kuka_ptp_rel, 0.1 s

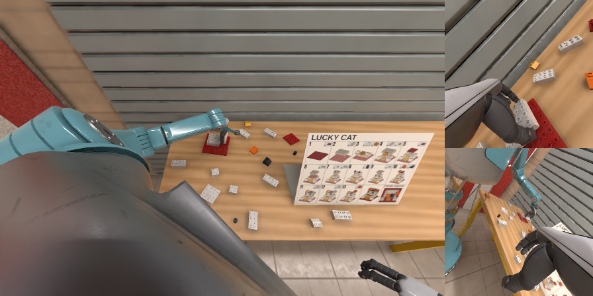R joints 3 50 -11 114 88 -70 -59, 343 -229 151, 3 17 -98, 17 97 17, 60, tips 15 10 125, 21 84 126, 4 85 125. L joints 18 44 -24 89 14 -64 60, 490 433 60, -1 0 -100, -81 -58 1, 40, tips 15 -9 124, 15 -83 126, 6 -45 63. Torso joints 372. Base. Head 45 52. Camera 101 53 661, 43 43 -79, 71 -71 0

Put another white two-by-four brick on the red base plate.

R: PTP_REL {A1 0.05, A2 -0.02, A3 -0.03, A4 -0.05, A5 -0.01, A6 -0.02, A7 0.00}
L: PTP_REL {A1 0.08, A2 -0.12, A3 -0.05, A4 -0.23, A5 -0.19, A6 0.15, A7 0.04}
L: GRIP(24.5)
